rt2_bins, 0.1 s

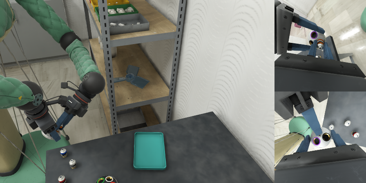R 351 -465 110, 9 20 -98, 51 -85 -13, 70. L 375 -445 108, -70 -42 -58, 26 60 -76, 22. Camera 567 -1054 717, 14 78 -62, 98 -18 0

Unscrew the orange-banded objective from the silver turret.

0 128 128 128 128 128 128 117 128 128 128 155 142 151 227
